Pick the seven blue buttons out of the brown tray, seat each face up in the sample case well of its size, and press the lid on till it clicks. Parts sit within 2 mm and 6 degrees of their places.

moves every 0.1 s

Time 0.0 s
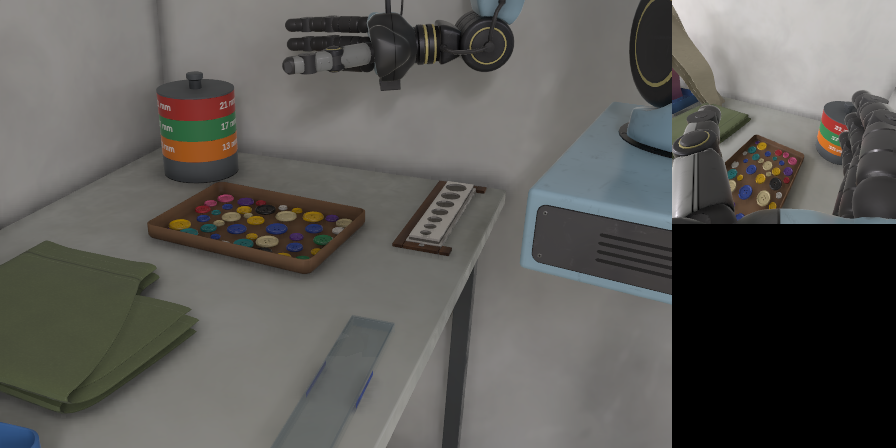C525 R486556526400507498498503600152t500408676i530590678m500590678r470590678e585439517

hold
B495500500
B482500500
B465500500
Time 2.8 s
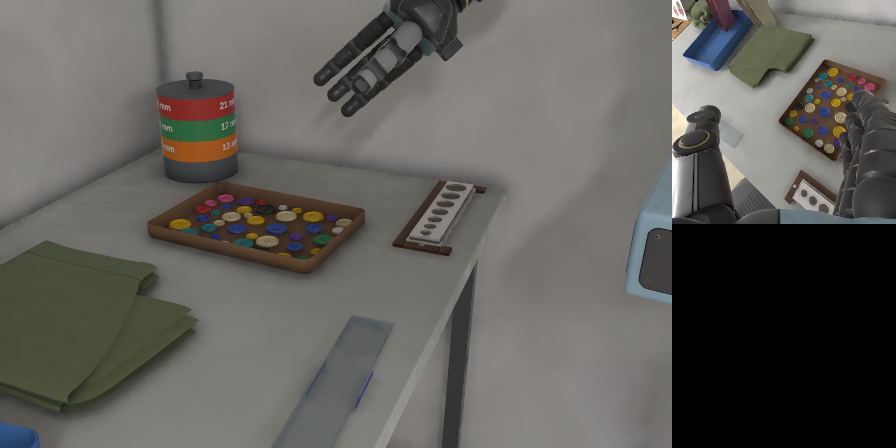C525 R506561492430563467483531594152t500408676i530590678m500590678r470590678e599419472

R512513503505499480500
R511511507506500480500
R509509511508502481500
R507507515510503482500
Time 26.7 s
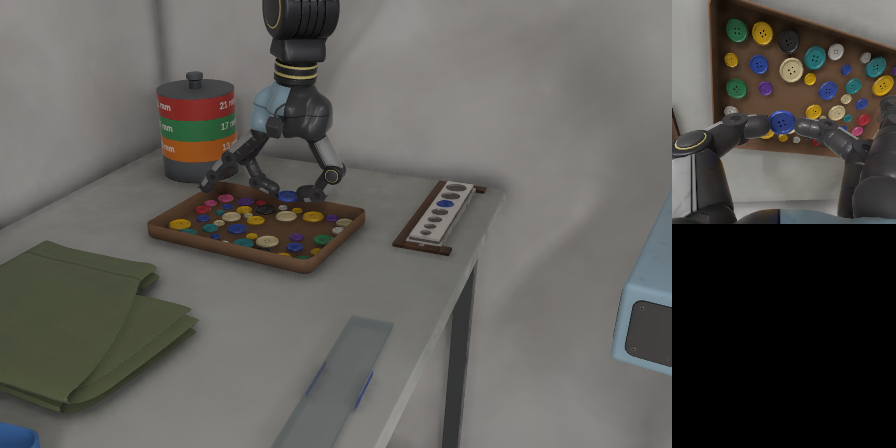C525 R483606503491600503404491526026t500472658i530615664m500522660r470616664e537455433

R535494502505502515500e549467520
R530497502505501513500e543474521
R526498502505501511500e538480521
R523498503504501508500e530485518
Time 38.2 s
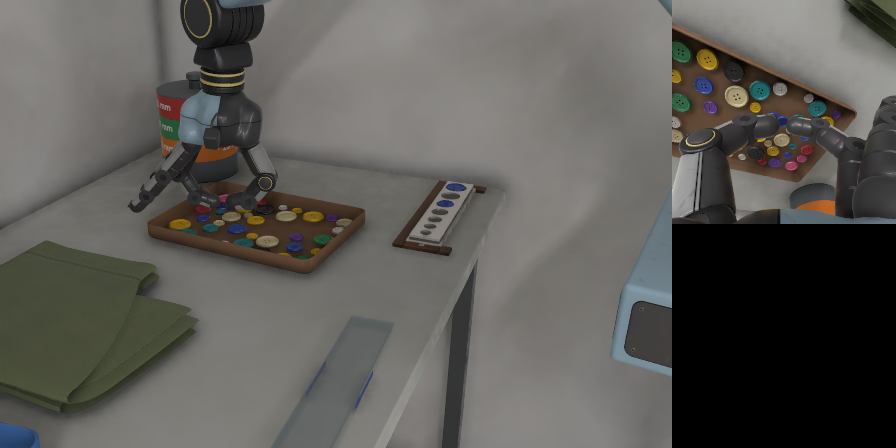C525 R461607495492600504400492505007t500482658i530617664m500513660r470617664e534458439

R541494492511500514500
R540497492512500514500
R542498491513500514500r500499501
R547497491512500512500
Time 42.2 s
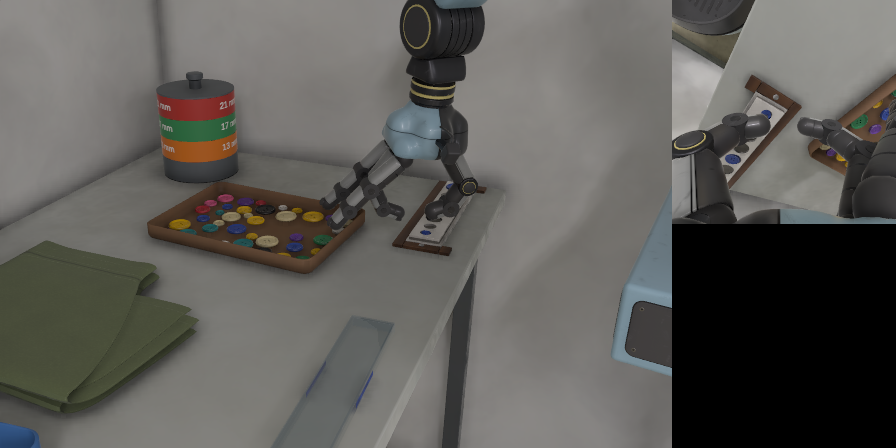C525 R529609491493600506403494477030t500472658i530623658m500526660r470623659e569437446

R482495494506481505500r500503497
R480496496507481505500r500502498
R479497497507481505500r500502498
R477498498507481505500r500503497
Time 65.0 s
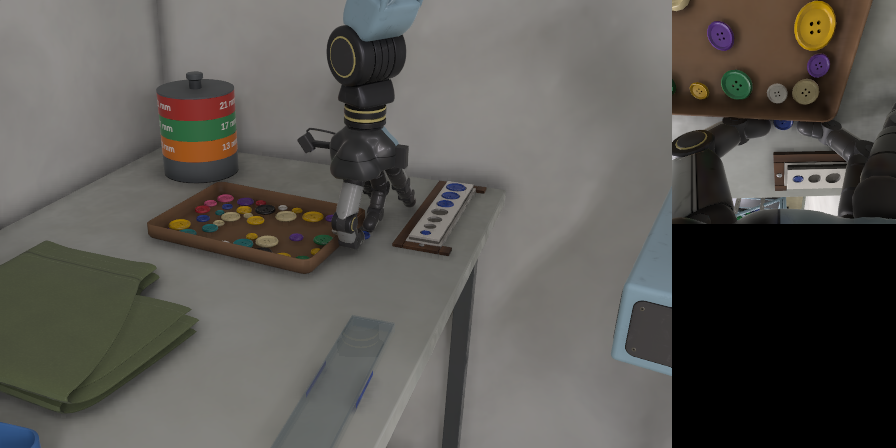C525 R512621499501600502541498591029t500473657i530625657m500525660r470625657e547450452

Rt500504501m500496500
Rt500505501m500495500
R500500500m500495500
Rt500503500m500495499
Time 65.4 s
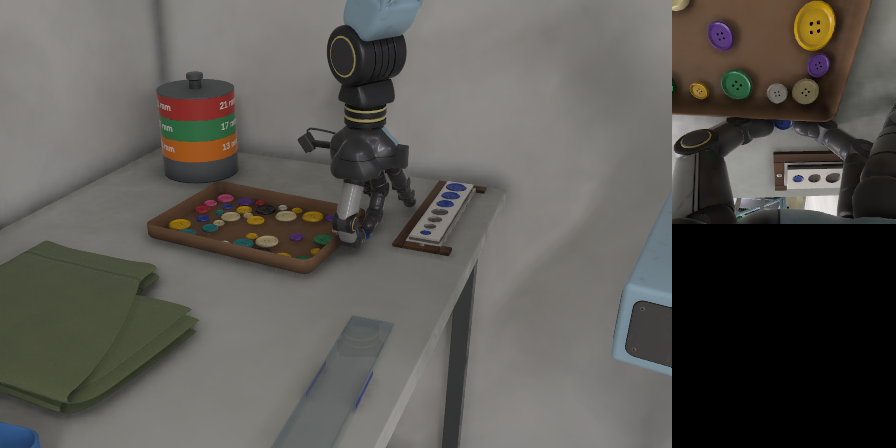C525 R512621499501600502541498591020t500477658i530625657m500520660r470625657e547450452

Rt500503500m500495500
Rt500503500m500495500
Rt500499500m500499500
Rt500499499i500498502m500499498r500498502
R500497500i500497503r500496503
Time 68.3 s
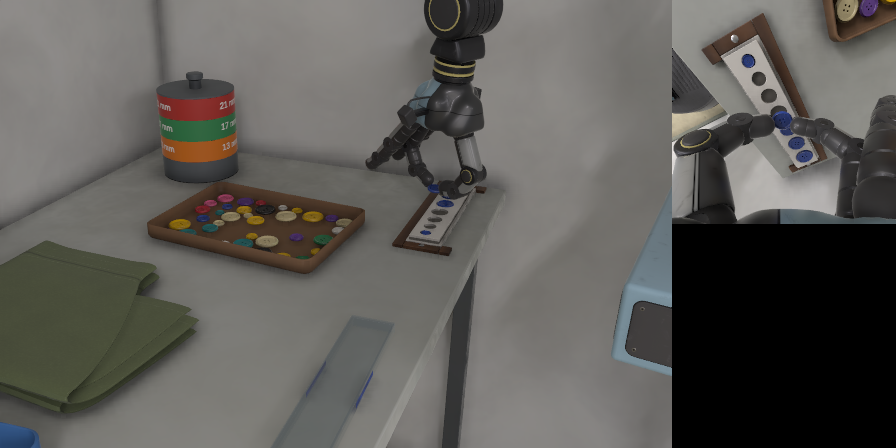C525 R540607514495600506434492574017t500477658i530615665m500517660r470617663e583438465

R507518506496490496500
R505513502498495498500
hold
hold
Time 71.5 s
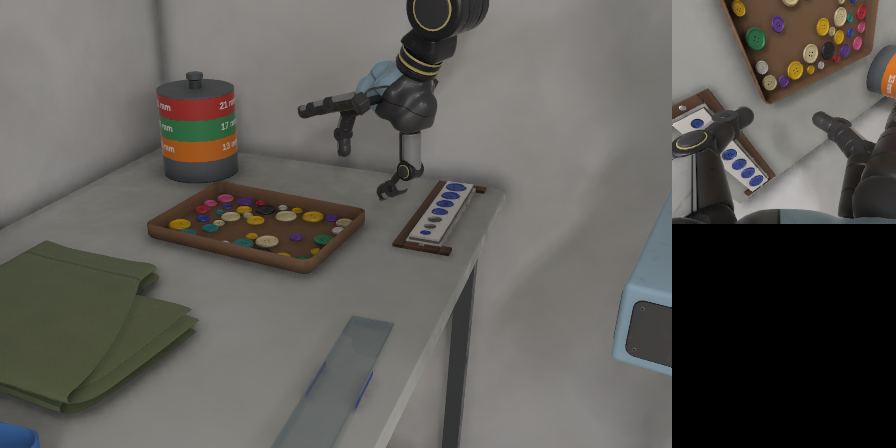C525 R509596509464589529439454564074t500449676i530624657m500547677r470625657e580434451

R440497507502500510500t500501500
R440499509500500507500
R440500511498500502500
R439501512496500498500
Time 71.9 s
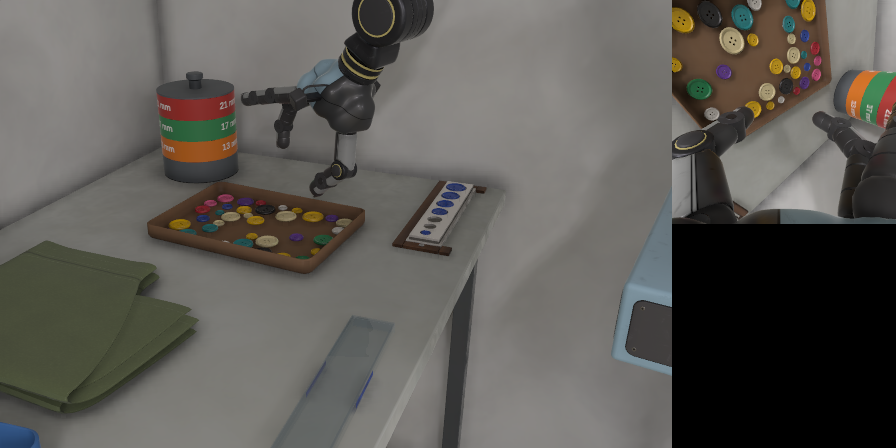C525 R485595513456585530443448564073t500450676i530625657m500547678r470625657e569439454

R439501513495501494500
R440503514494502491500
R440504513495501489500
R442505513495502488500
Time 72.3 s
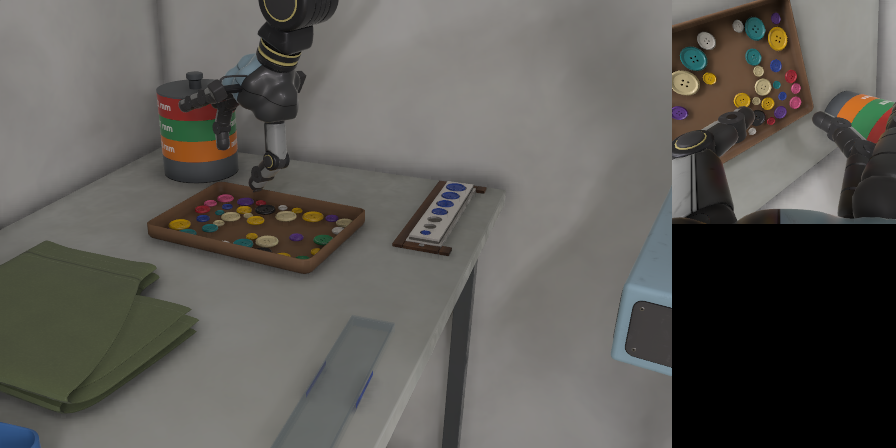C525 R464596517465591524440459568073t500450676i530625657m500547678r470625657e551449456

R447507513496502488500e453537505
R452509511497502489500
R463512509499501493500
R473513506500500497500
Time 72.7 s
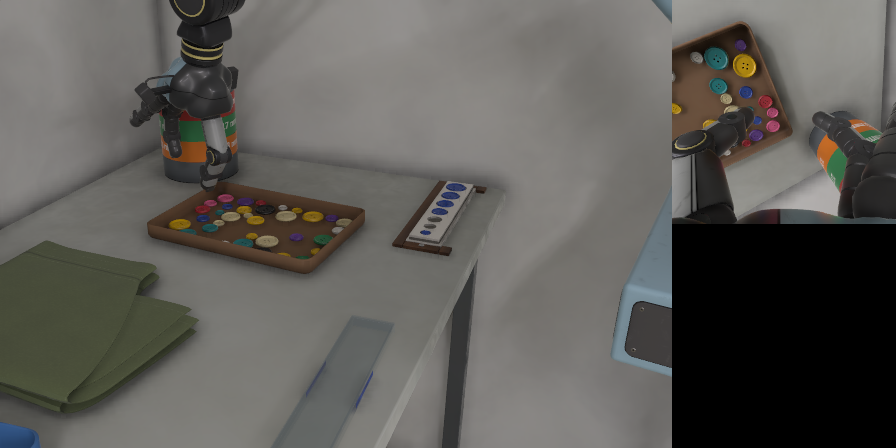C525 R442601522482597519436474572073t500450676i530625657m500547678r470625657e533464458

R486509503
hold
hold
hold
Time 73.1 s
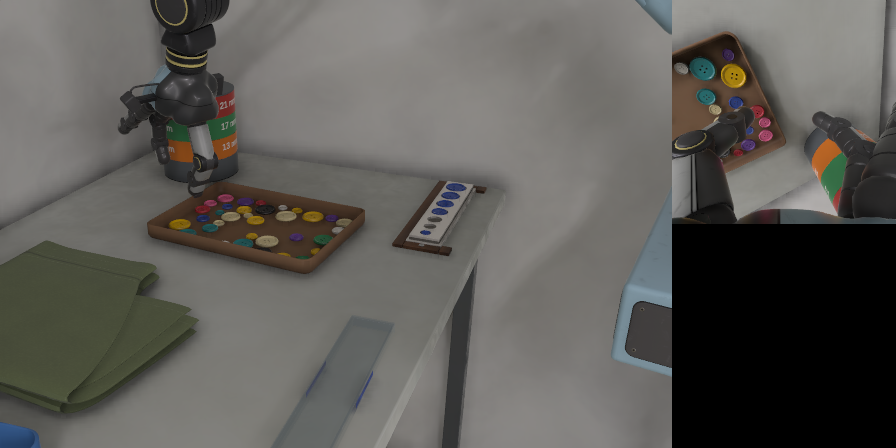C525 R439603523483597519435474572073t500450676i530625657m500547678r470625657e530467459

hold
R500511501
R500521501
R500524501
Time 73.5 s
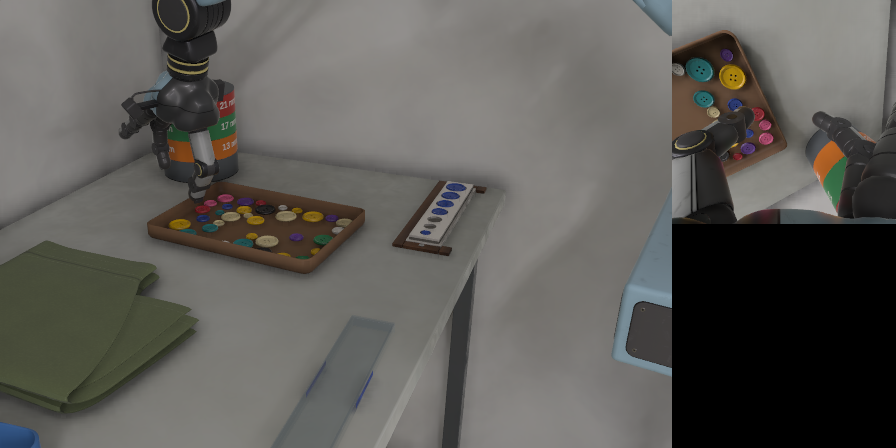C525 R439607523483597519435474572073t500450676i530625657m500547678r470625657e529469459

R500515501
R500507500
hold
R502503497
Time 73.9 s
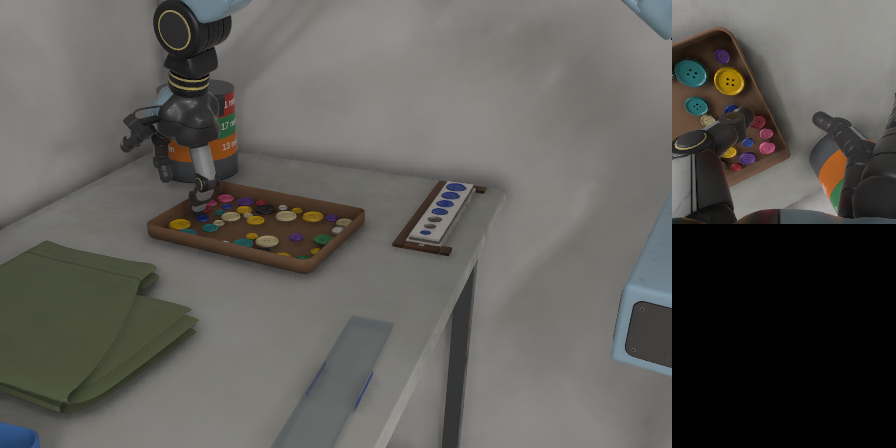C525 R438612524483597519435474572073t500450676i530625657m500547678r470625657e527471460

R505501495
R507501493
R507500493
R506500494
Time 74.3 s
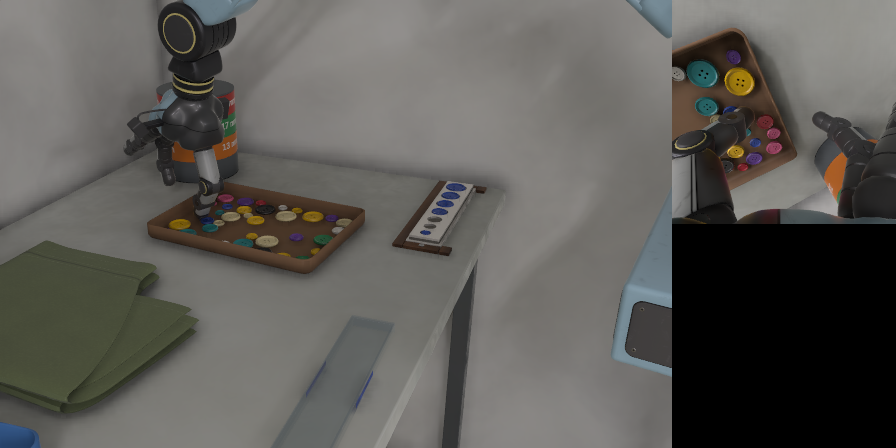C525 R441612521482597519435474572073t500451676i530625657m500547678r470625657e528470459

R506500494
R506500493
R506500493
R506500493
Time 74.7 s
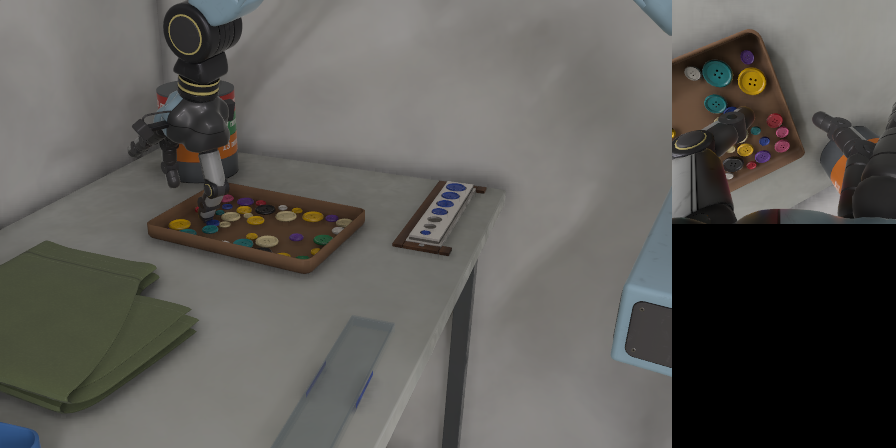C525 R443612519482597519435474572073t500451676i530625657m500547678r470625657e529468457

R506500494
R504499496
R502497498
R500491500
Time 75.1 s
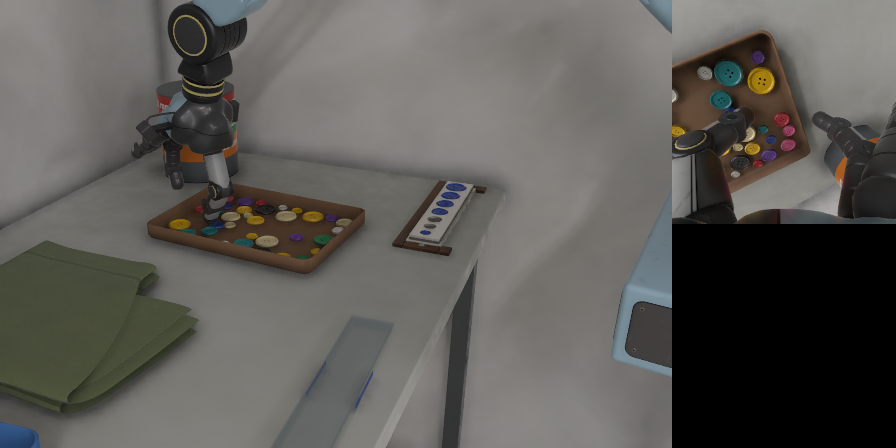C525 R445611517482597519435474572073t500451676i530625657m500547678r470625657e530466456

R500486500
R500488500
hold
hold
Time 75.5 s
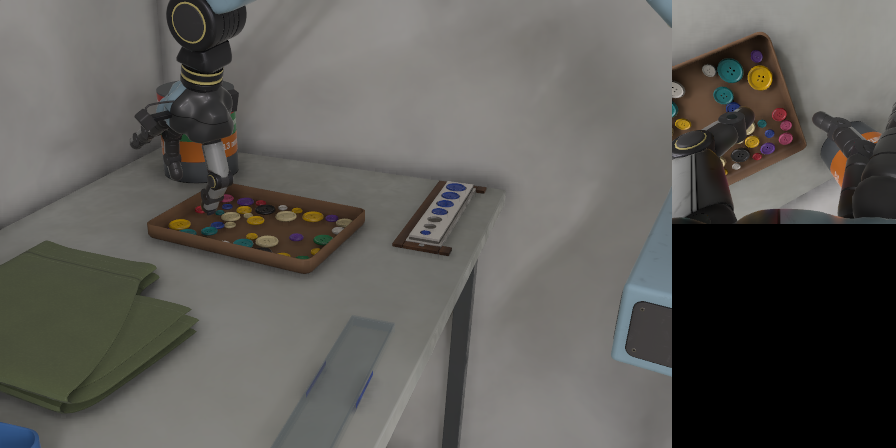C525 R445608517482597519435474572073t500451676i530625657m500547678r470625657e532465455

R503492498499500499500t500502498m500498497
R506485495497500497500t500505493m500494492
R512483488494499494500t500508488m500491488
R517490481491498491500t500510485m500491486
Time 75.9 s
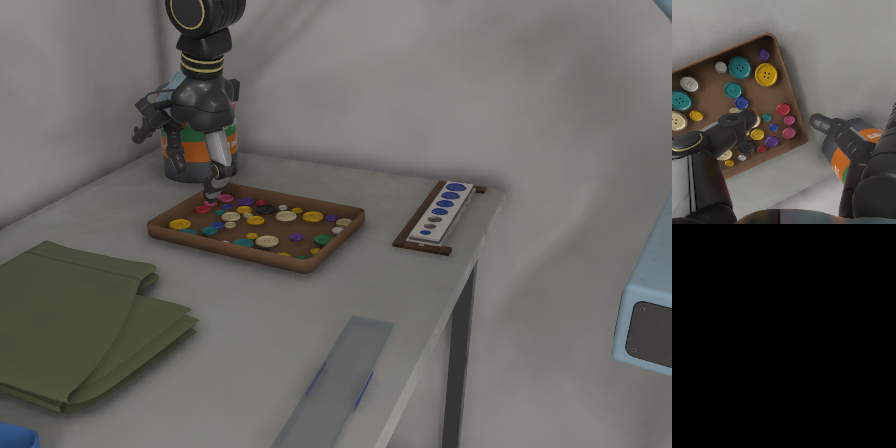C525 R447603514486598515434479572060t500456670i530625657m500540670r470625657e534462456

R519502478489498490500t500510487m500491490
R517512479489498490500t500508492m500491495
R512520486492499493500m500490499
R506520492495499496500t500503499m500494499
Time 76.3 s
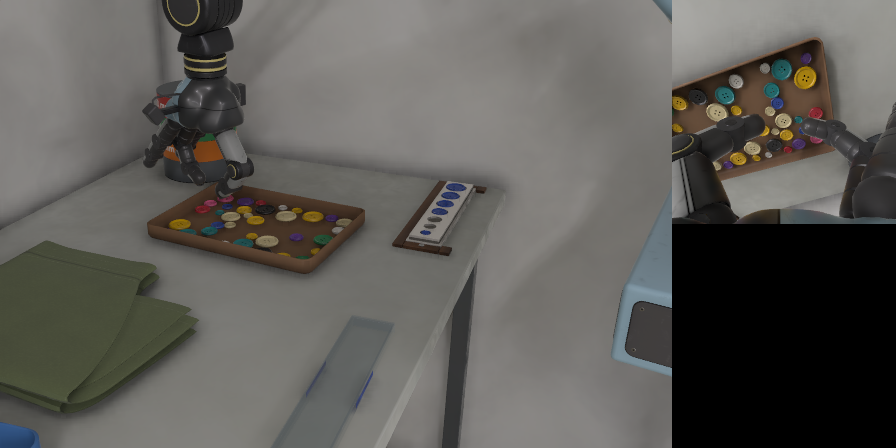C525 R454606506498600502430497572037t500468657i530625657m500528660r470625657e534463459

R503513497498500498500t500503501m500495500
R501505499t500505502m500496500
R500501499t500506501
hold
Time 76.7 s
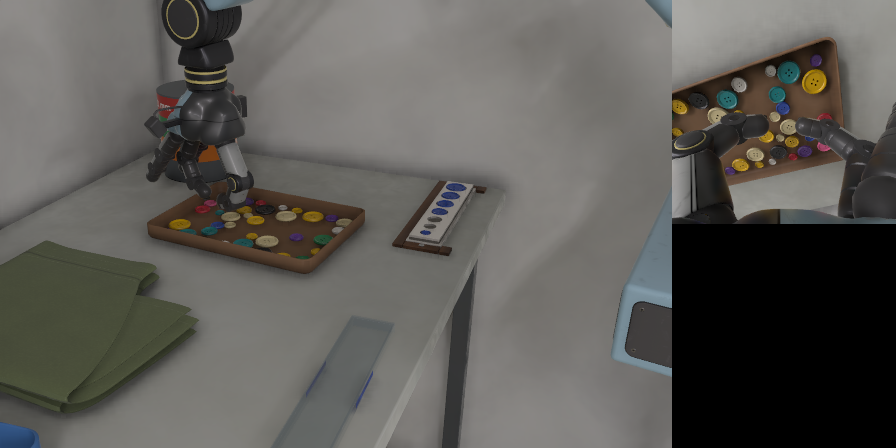C525 R454610505499600501430499572028t500472658i530625657m500523660r470625657e533465460

Rt500504500
R501507500t500500499i500499501m500498499r500499501
R502521501t500501500i500500499m500501500r500500499
R502529502499500499500i500500499r500500499
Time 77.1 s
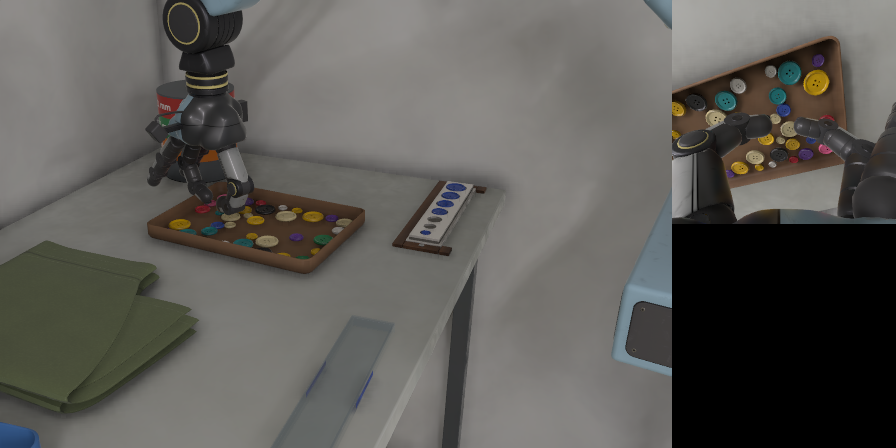C525 R455611505499600501430499572024t500474657i530624657m500521660r470624657e532467461

R501524501i500501499r500501499
R501513500
R501507499
R500505500
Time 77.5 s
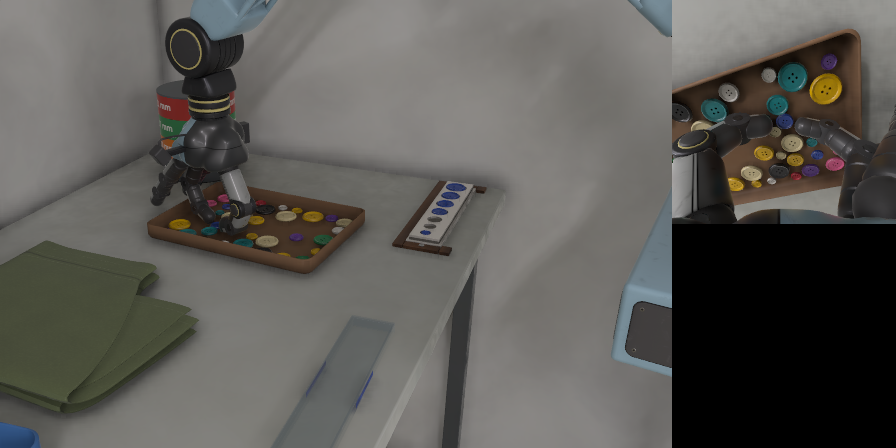C525 R455620506500600500431500572025t500475658i530625656m500523660r470625656e529471463

hold
hold
R499501501t500503500m500497500
Rt500505500m500495500
hold
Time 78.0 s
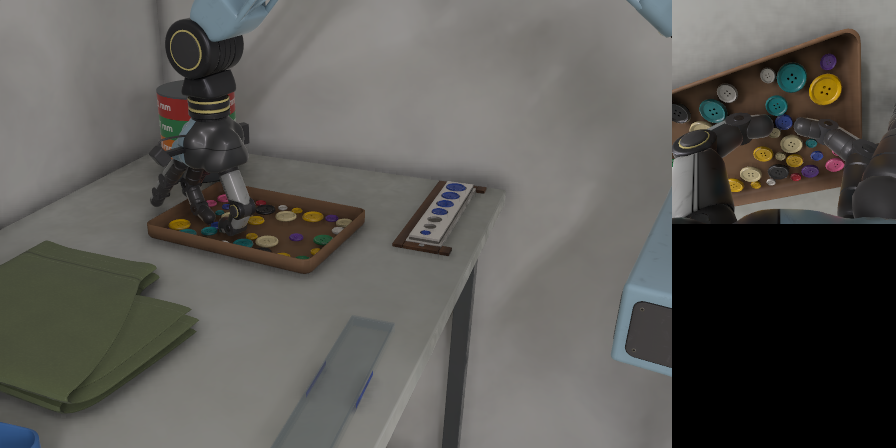C525 R455620506500600500431500572021t500477657i530625656m500521660r470625656e529471463

Rm500495500
Rt500503500m500495500
Rm500495500
Rt500500501m500500501
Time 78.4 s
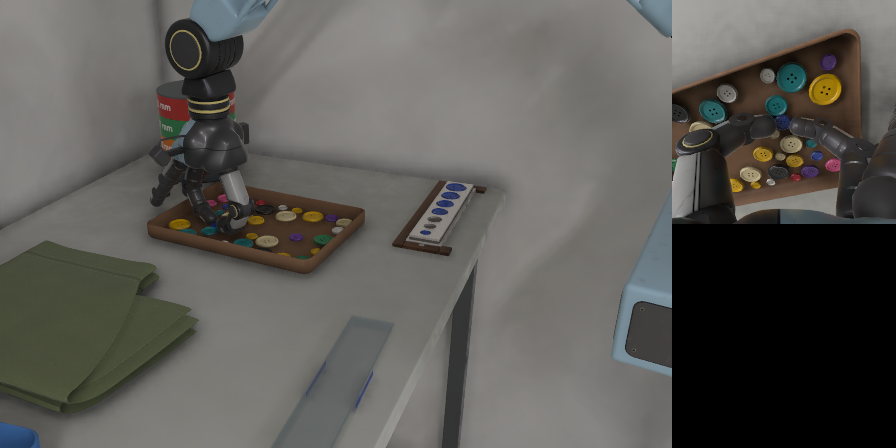C525 R455620506500600500431500572013t500479658i530625656m500516660r470625656e529471463

Rt500499500i500497503m500499499r500497503
R500500500i500494505r500495505
R500498500i500494505r500493506
R500495500t500501500m500498500r500496503
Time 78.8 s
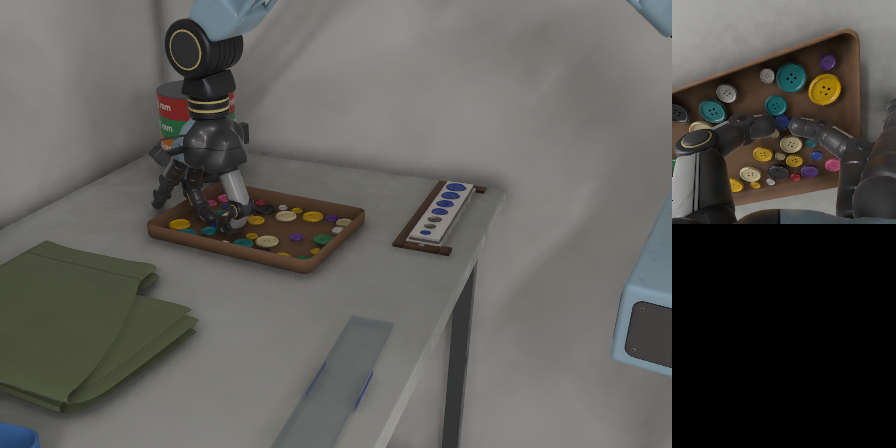C525 R455620506500600500431500572014t500478658i530620661m500516660r470621661e529471463

R500490500i500496503m500498500
R500484500r500497502
R501477499m500498499
R501470499
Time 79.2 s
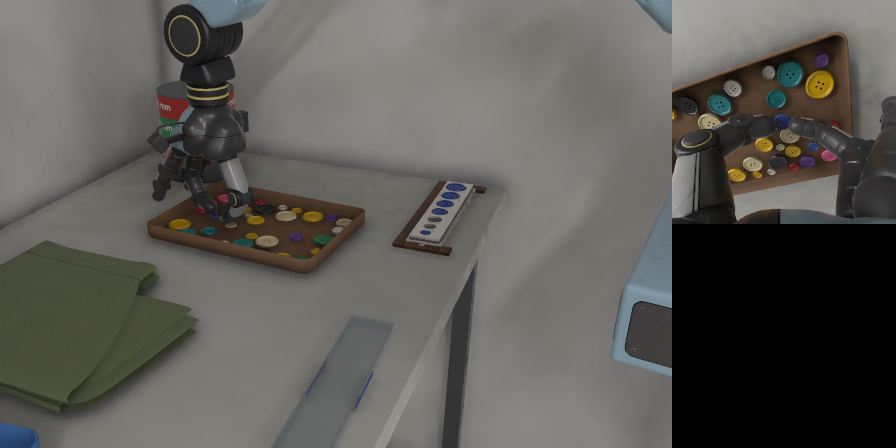C525 R455616506500600500430500572013t500479658i530617663m500515660r470617663e531468461

R508470498501500502500
R521475496503500505500
R534484493505500510500
R538491492507499514500
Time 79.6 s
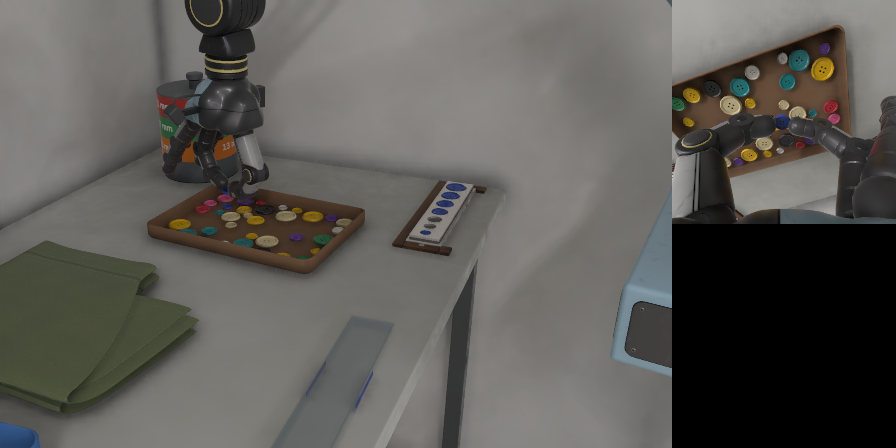C525 R462604504493600504431492572013t500479658i530616664m500515660r470616664e541457457

R538496493508499516500
R538499493509500516500
R541499493510500516500
R546500491510500515500
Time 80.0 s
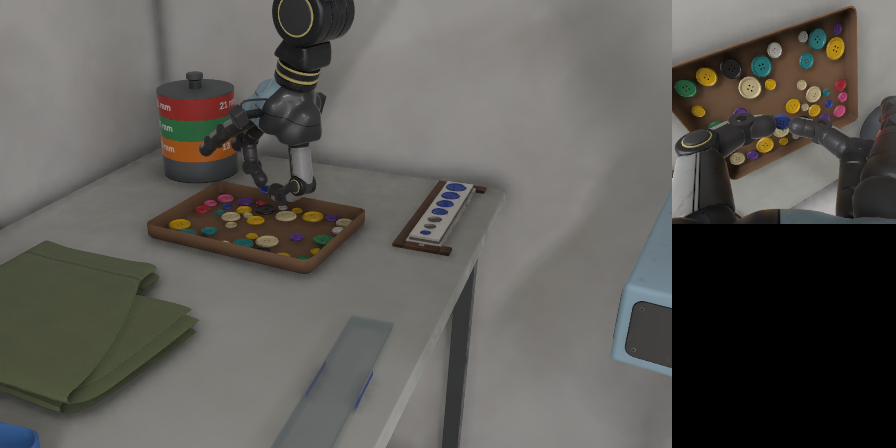C525 R477603502471594516435468569013t500479658i530616664m500515660r470616664e557445453

R550500492508500512500
R553501493506500506500
R554501494502500499500
R554502494497500491500
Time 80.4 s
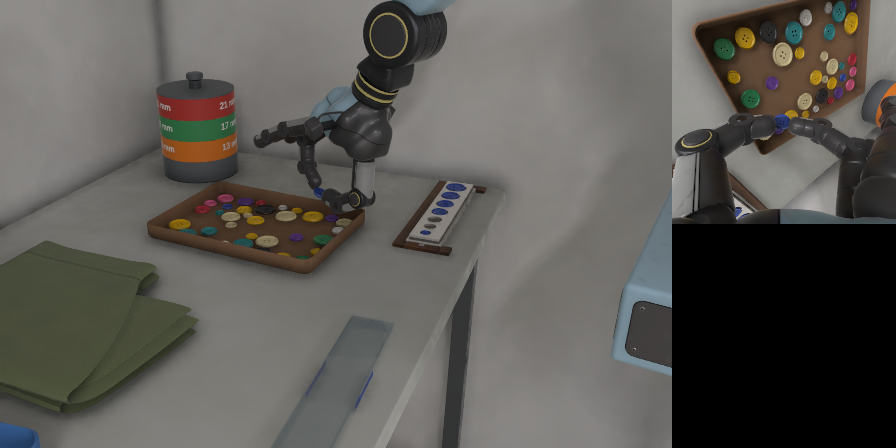C525 R498603498462589525438455565013t500479658i530616664m500515660r470616664e570438452

R554502499494500487500
R554503502493499485500
R553505506493500485500
R552507511492500484500
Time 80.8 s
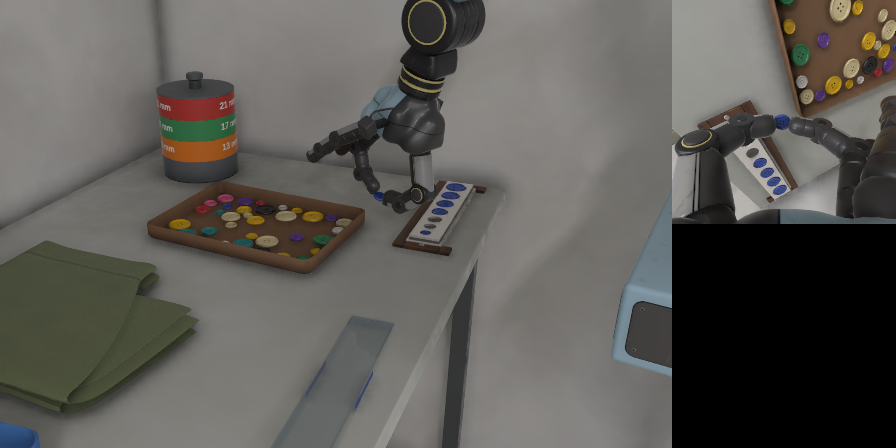C525 R520604498477596517432472567013t500479658i530616664m500515660r470616664e579435452

R546509516491500484500
R539511521490499485500
R529513521491499489500
R520516518494500493500
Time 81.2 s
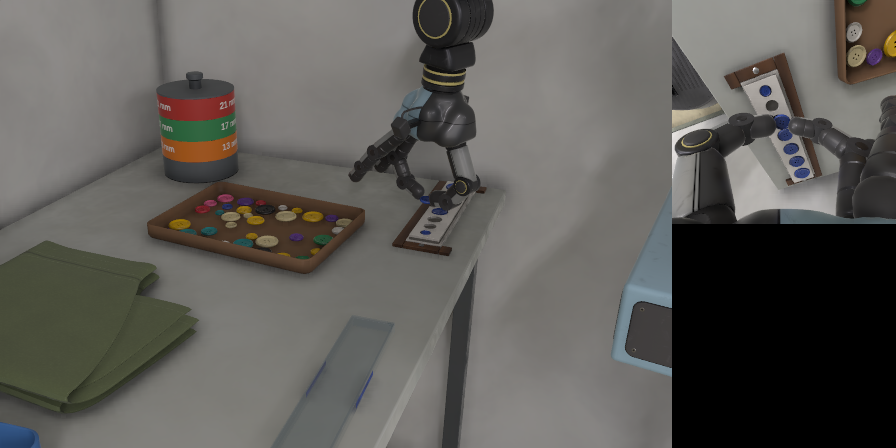C525 R536608505495600505427493568013t500479658i530616664m500515660r470616664e580437461

R511513511497500496500
R505507505
hold
R500500500
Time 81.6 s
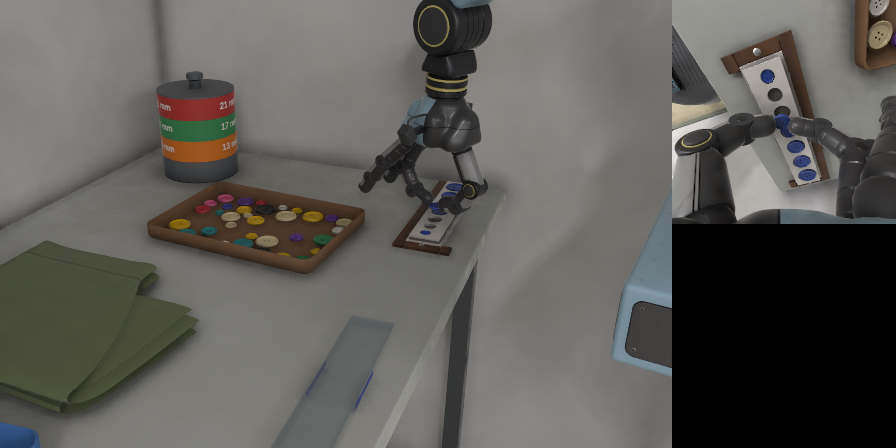C525 R539612507498600502427497568013t500479658i530616664m500515660r470616664e578440465

hold
hold
hold
R500506501
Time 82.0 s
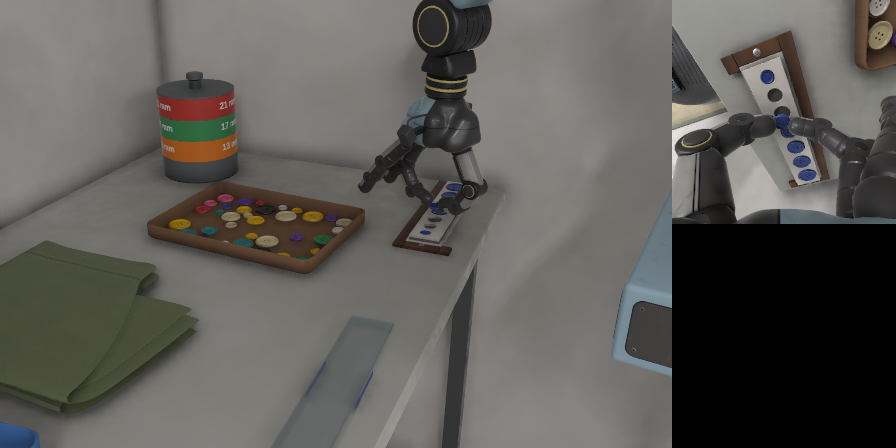C525 R539612507498600502427497568013t500479658i530616664m500515660r470616664e577440465

R500511501
R500512501
R500508501
R500505500
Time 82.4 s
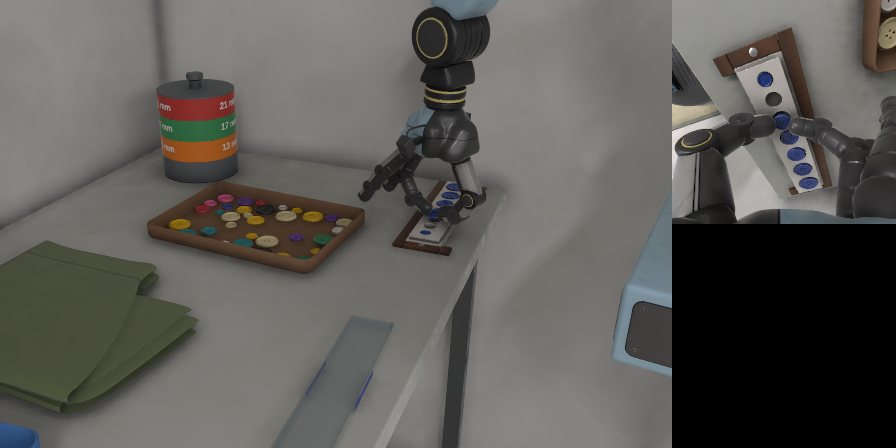C525 R539616508498600502427497568013t500479658i530616664m500515660r470616664e575442468

R500504500
hold
hold
R500500500
R500499500m500499500
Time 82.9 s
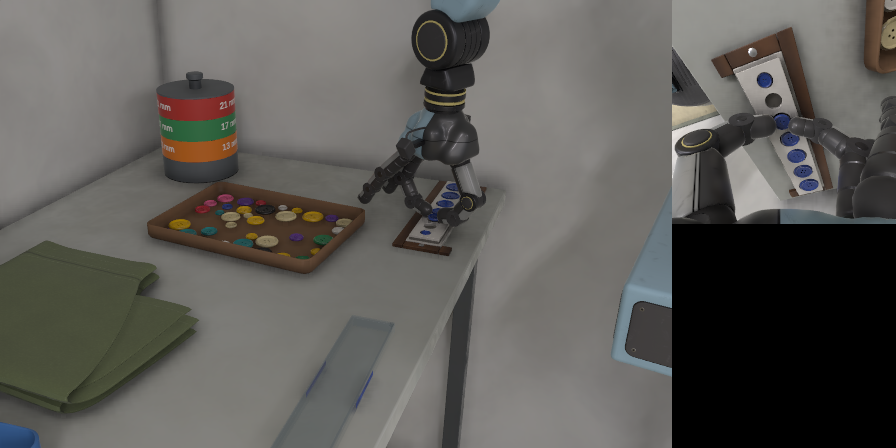C525 R539616508498600502427497568013t500479658i530616664m500515660r470616664e574442469

R500498500t500499500m500501500
R500496500
R500493500t500498500m500501500
R499489499500501500500t500497500i500503498m500505500r500503498
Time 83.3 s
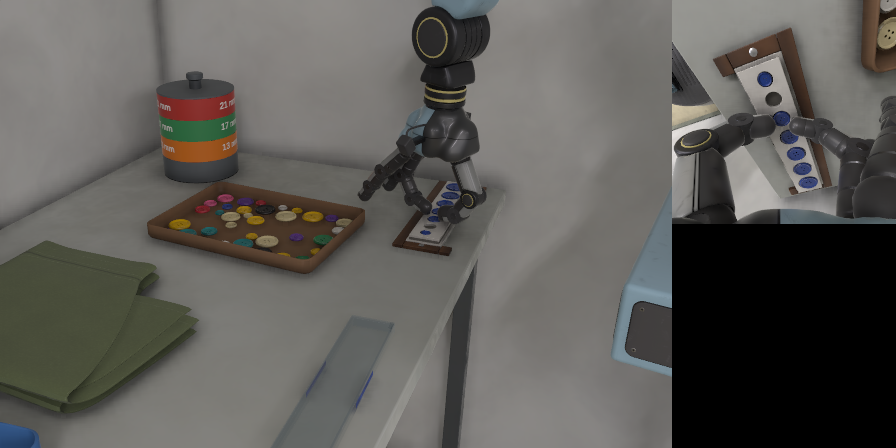C525 R539615508498600502427497568015t500478658i530616664m500516660r470616664e575441467

R497479498501503500500t500494500i500506496m500508500r500506495
R493471498503505500500t500491501i500506495m500511500r500507495
R488470497507508500500t500489500i500504496m500512500r500506495e510486469
R483475496510511501500t500488503i500504496m500512501e505489469
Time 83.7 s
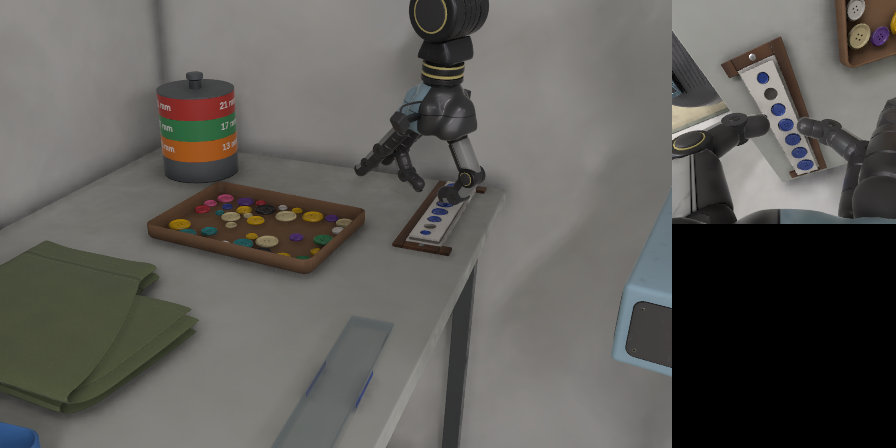C525 R536605507498600507432494573034t500470658i530620661m500527660r470623659e579437458

R482482497511512502500t500488508i500503497m500512506e499492471
R482486499512512503500t500488513i500503497m500512511e493495473
R482490501511511503500t500489515i500503497m500510514e490498477
R480492502511510504500t500492510i500503497m500508511e488500478
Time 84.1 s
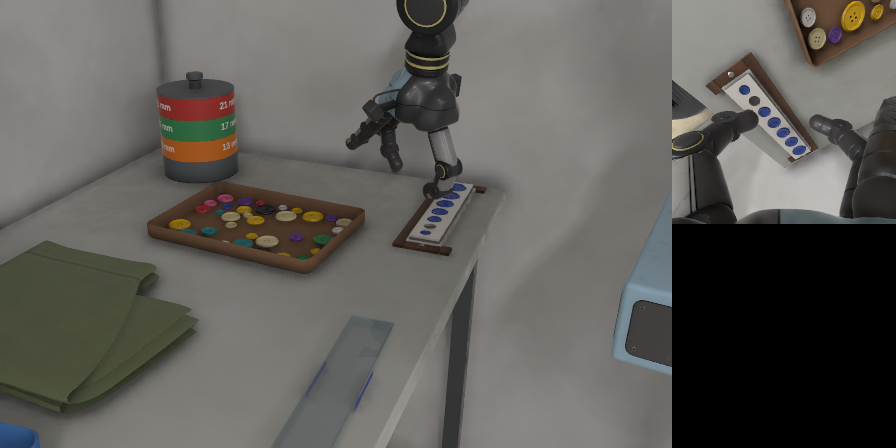C525 R529599507497597522445480581064t500455670i530618663m500543671r470624657e578434448

R480494502510510504500t500496505i500507494m500504507e486501479
R479494503510510506500t500498502i500507494e483503480
R476495506510511507500t500501500i500508493e480504480
R474496508510511507500i500503497e477506480
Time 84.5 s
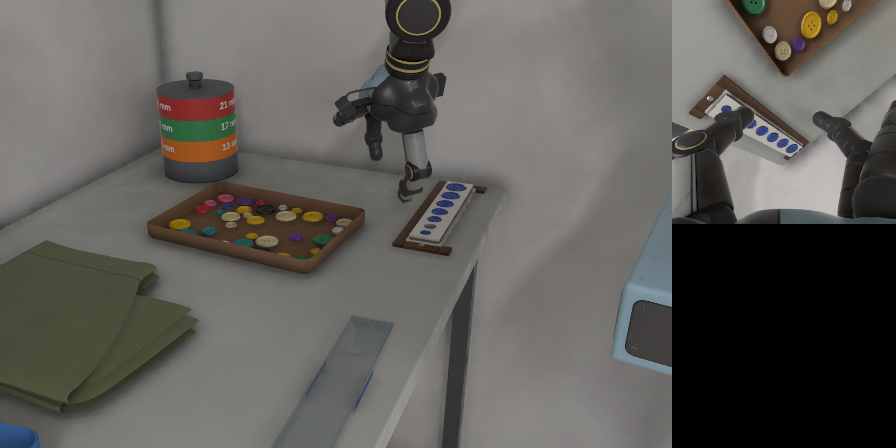C525 R521597509495593536460465585074t500450676i530624658m500547678r470624657e572435440

R472497509510511507500t500501499e474509480
R470497510510511508500e472510479
R464497513509512510500e466514479
R457498518508513511500e462518480
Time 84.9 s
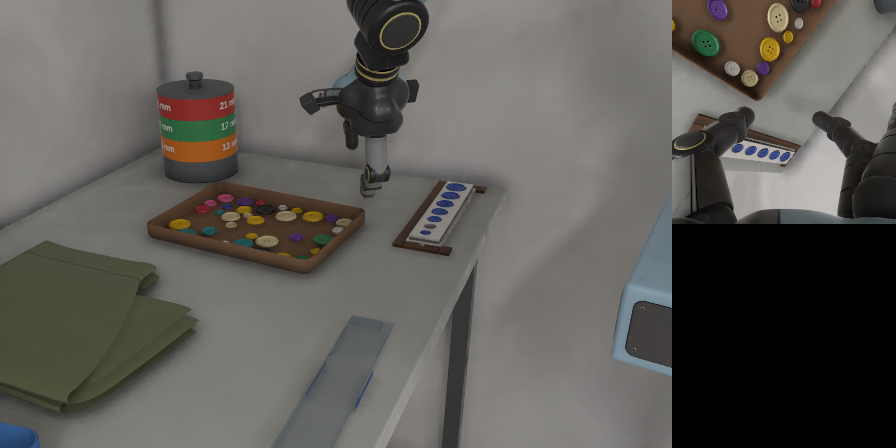C525 R508596514492587548478451584072t500451676i530625657m500547678r470624657e561439433

R455499520503513510500e466518493
R456500521498512508500e474516509
R459499522495511506500e481514521
R461501521493510503500e484514529
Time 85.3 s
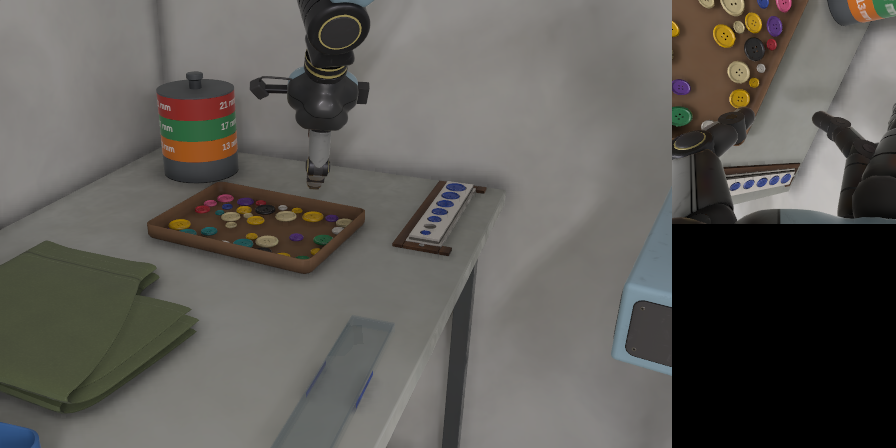C525 R493595521491586550497449586072t500451676i530625657m500547678r470624657e550445435

R462502519491510501500e484515532
R461503521488510500500e480520534
R457505523487511499500e477527540
R456507524487511497500
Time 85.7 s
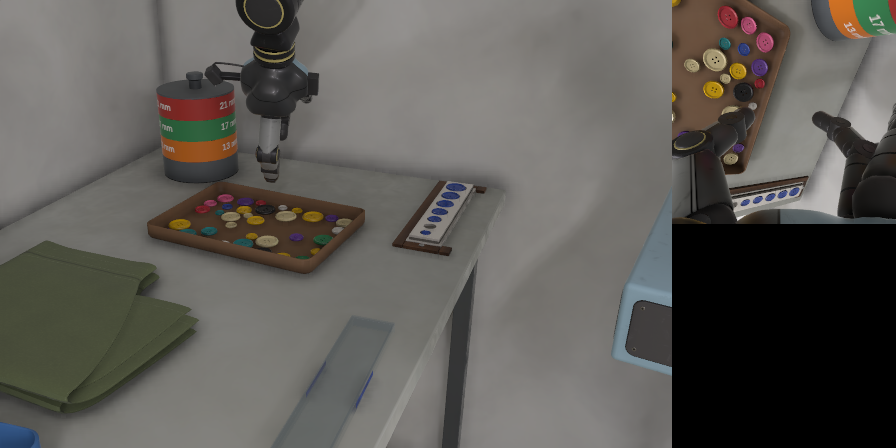C525 R475597530498593537512463592072t500451676i530625657m500547678r470624657e542453449

R459509523488511496500
R467511518492508497500
R475514512496506499500
R486511507
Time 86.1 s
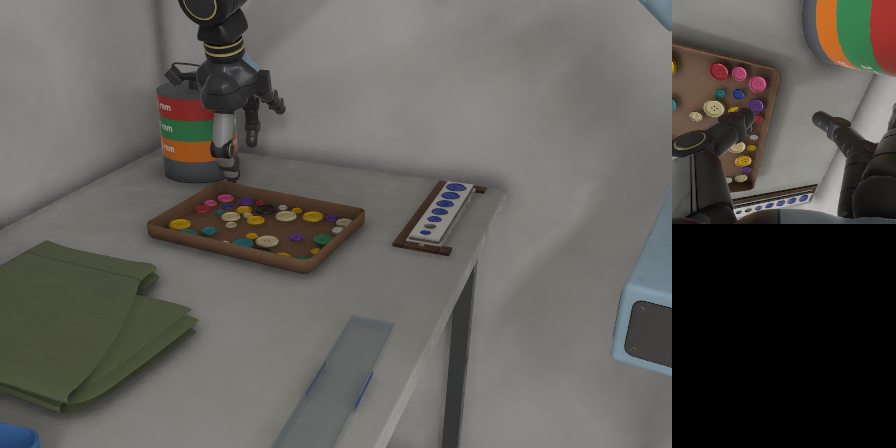C525 R461602537507597525523474594072t500451676i530625657m500547678r470624657e532467461

R495506504
hold
hold
hold
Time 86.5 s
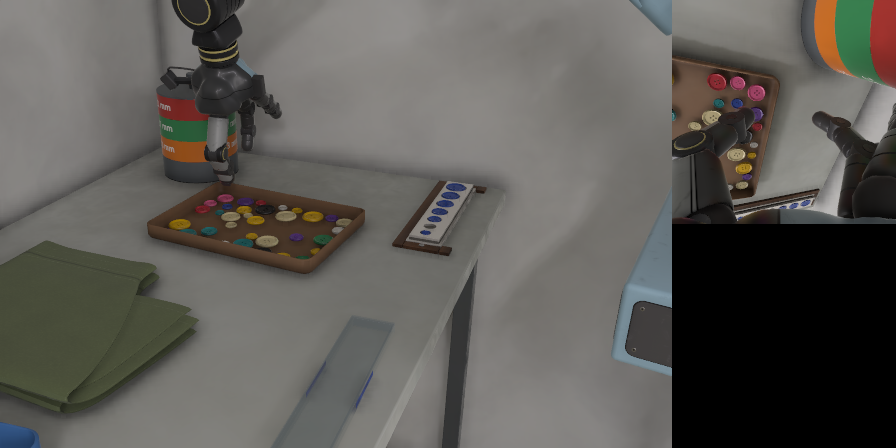C525 R460603538507597525523474594072t500451676i530625657m500547678r470624657e530469462

R501510500
R501518499
R501521499
R500514500
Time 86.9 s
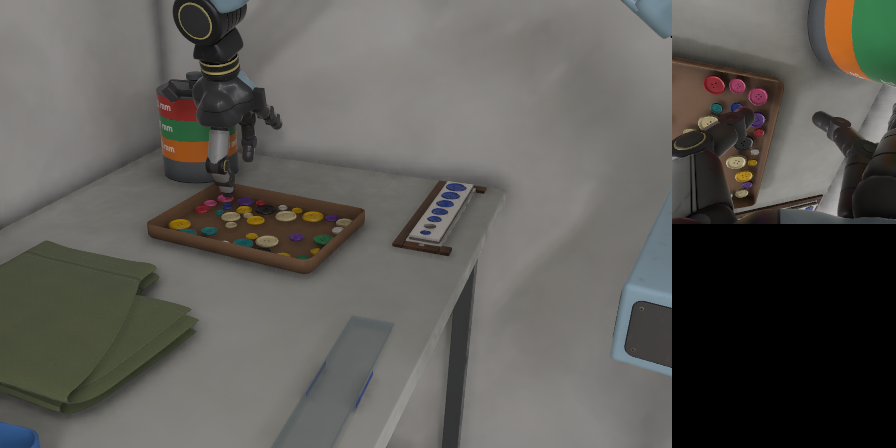C525 R460608538507597525523474594072t500451676i530625657m500547678r470624657e529471463

R501507500
R500504500
R499502497
R498501493
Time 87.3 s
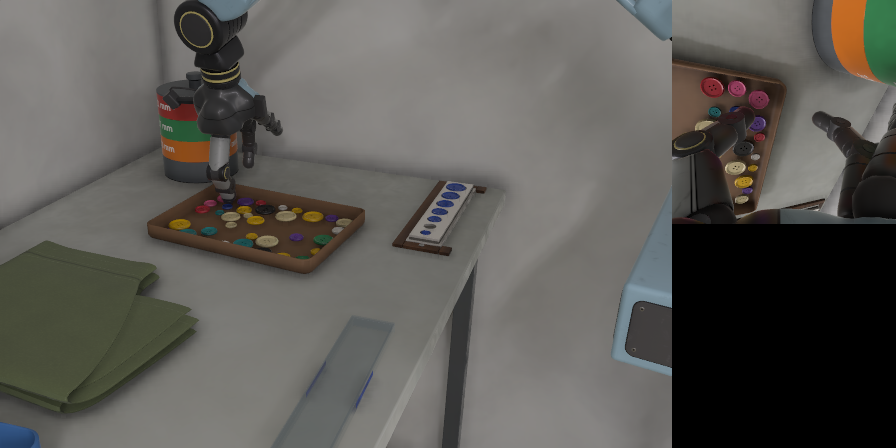C525 R460611538506597525523474594072t500451676i530625657m500547678r470624657e528472463

R498501491
R497501490
R497501491
R497500491t500499501
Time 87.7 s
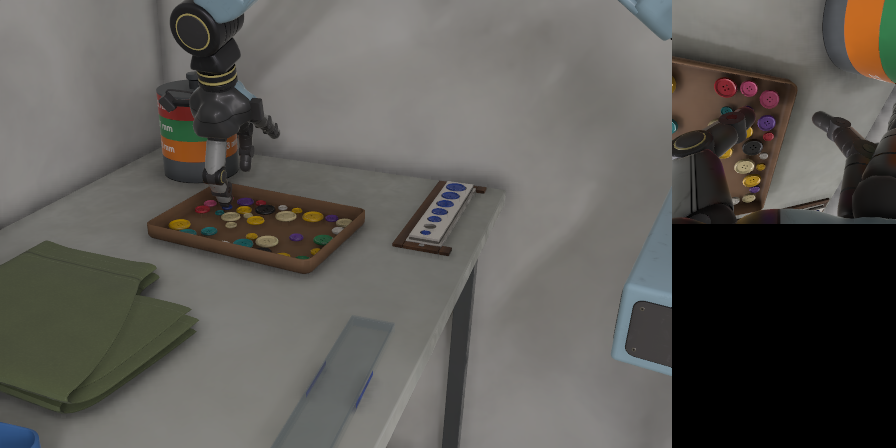C525 R459611534506597525523474594072t500452675i530625657m500547678r470624657e527471461

R498500491
R499500492
R499499494
R500497498
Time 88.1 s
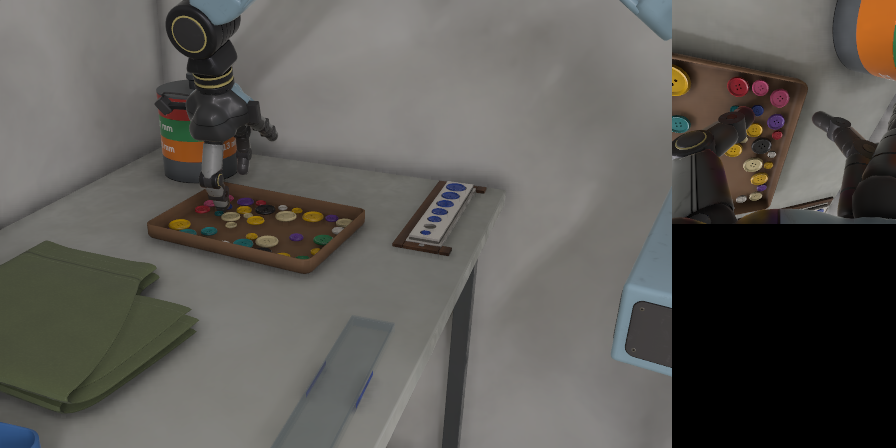C525 R458611531506597525523474594073t500451676i530625657m500547678r470624657e527471459

R500491500
R500486500
R500488500
hold
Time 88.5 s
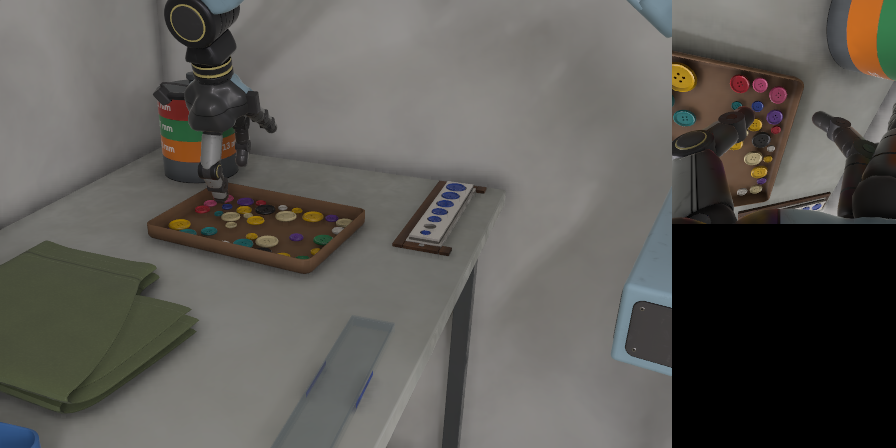C525 R458607531506597525523474594073t500451676i530625657m500547678r470624657e528469458

hold
hold
hold
R500492497498500501500t500503495m500496495
R499485493496500501500t500507490m500493490
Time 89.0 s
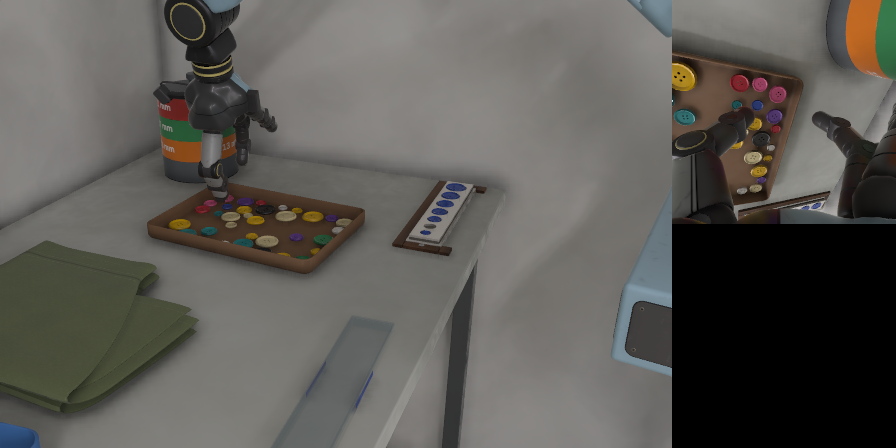C525 R458607530506597524523475594071t500451676i530625657m500545677r470624657e529468458

R498483485492500502500t500510486m500491486
R496490477488500503500t500510486m500491487
R495502474485500503500t500510490m500491492
R496513475486500503500m500490496
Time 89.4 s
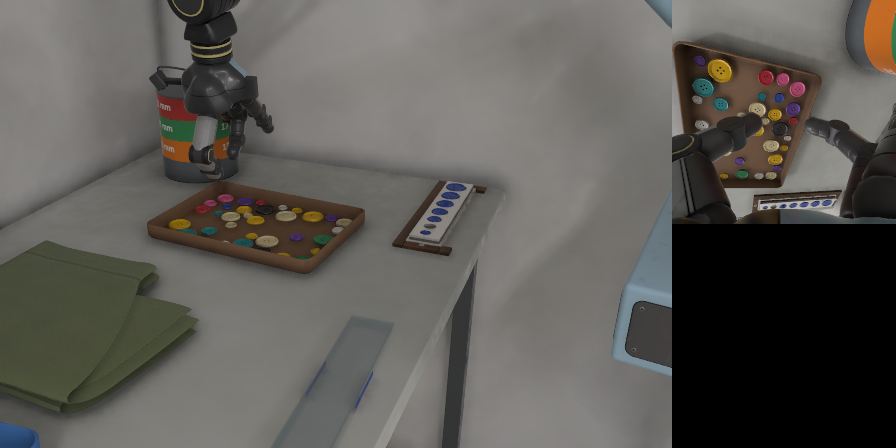C525 R457602522503599511524489596046t500464660i530625657m500533661r470624657e534465462

R497521482490500502500m500491499
R499521490494500502500t500502500
R500514497497500501500t500503501m500495500
R500505500t500505502m500495500
